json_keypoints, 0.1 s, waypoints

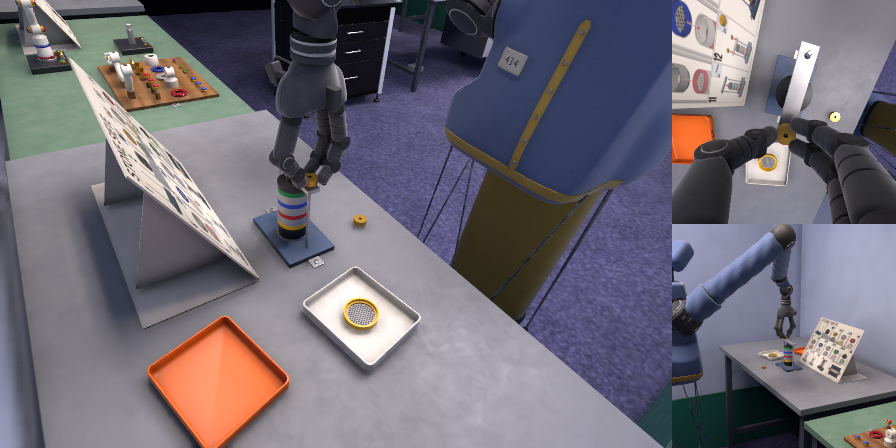R 682 -15 1001, -1 0 -100, -98 -21 1, 14, tips 0 -19 176, 15 17 178, -15 17 178. Base. Camera 968 431 1347, -47 -60 -65, -82 56 8
{"arm": {"points": [683.5, -15.0, 1120.5, 698.9, -11.0, 1000.4, 665.8, -18.2, 1000.7], "thumb": [0.0, -19.5, 176.2], "index": [15.2, 16.6, 177.6], "middle": [-15.2, 17.2, 178.0]}, "base": [0.0, 0.0, 0.000]}

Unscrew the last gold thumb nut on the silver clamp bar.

{"arm": {"points": [681.6, -12.6, 1122.2, 686.5, -3.7, 1002.2, 675.6, -21.0, 1002.3], "thumb": [0.0, -2.2, 168.6], "index": [15.2, 5.0, 173.3], "middle": [-15.2, 4.9, 173.6]}, "base": [0.0, -0.1, 0.000]}
